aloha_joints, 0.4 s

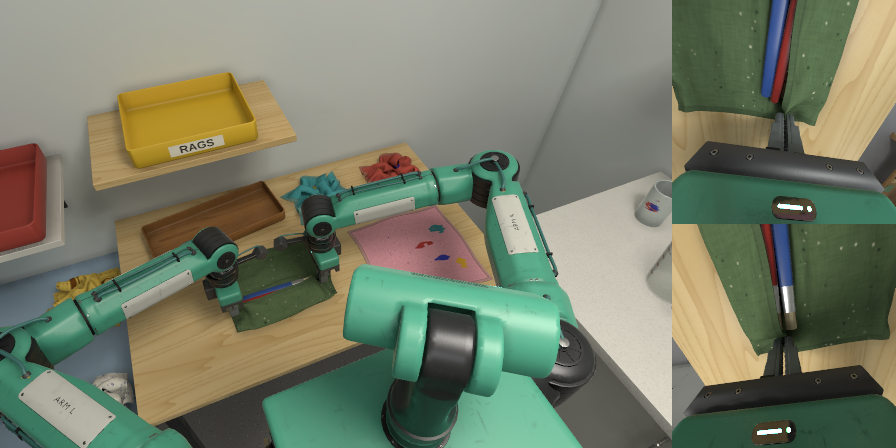R joints 92 28 -100 106 91 -81 -12, 526 -64 26, -4 0 -100, 100 0 -4, 4. L joints 88 41 -96 112 89 -85 -20, 518 160 27, -5 1 -100, -100 1 5, 3. Torso joints 627. Base. Camera -68 157 921, 61 -27 -74, -39 -92 1
[1.543, 0.721, -1.673, 1.948, 1.551, -1.490, -0.350, 0.02, 1.606, 0.481, -1.747, 1.843, 1.595, -1.415, -0.213, 0.04, 0.627, 0.000, 0.000, 0.000]

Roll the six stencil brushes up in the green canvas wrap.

[1.543, 0.720, -1.673, 1.948, 1.551, -1.489, -0.350, 0.04, 1.606, 0.479, -1.746, 1.841, 1.596, -1.416, -0.213, 0.11, 0.627, 0.000, 0.000, 0.000]
